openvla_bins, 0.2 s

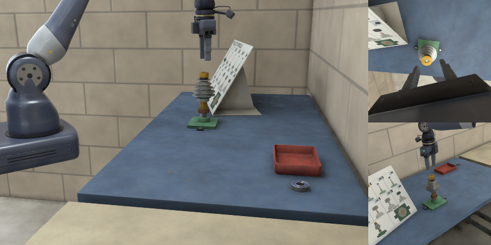R 72 -226 1327, 2 96 27, 20 26 -94, 54. Base. Camera 382, -1 -96 -27

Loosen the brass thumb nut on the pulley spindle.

127 138 134 128 137 131 110 128 128 128
